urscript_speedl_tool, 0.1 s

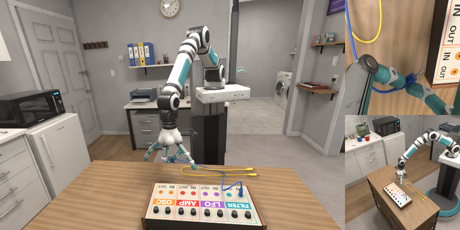R -33 407 582, -2 99 -12, -87 -8 -49, 71, tips 0 -7 130, 112 -36 129, 5 13 133, -65 89 133, -110 -36 130. Base. Camera 505, -2 33 95, 100 7 0

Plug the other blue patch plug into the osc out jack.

speedl(in_tool([0.027, 0.009, 0.008, -0.06, 0.05, -1.32]), a=5)
rq_move(164)
set_thumb([0.000, 0.000, 0.000])
set_index([0.000, 0.000, 0.000])
set_middle([0.000, 0.000, 0.000])
set_ring([0.000, 0.000, 0.000])
set_little([0.000, 0.000, 0.000])
set_base([0.000, 0.000, 0.00])
